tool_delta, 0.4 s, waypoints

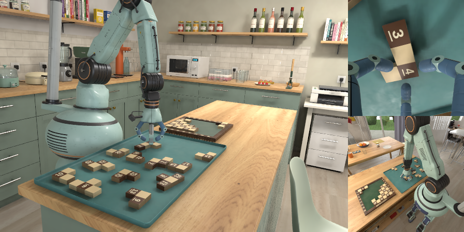R -80 373 1048, 1 100 -1, -10 1 99, 46, tips 0 -31 133, 27 16 133, -26 15 132. Base. Camera 1245, 1 24 97, 100 -5 0

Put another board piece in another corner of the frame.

R500500506500500500499t500499500i500500500m500500500 B500500500
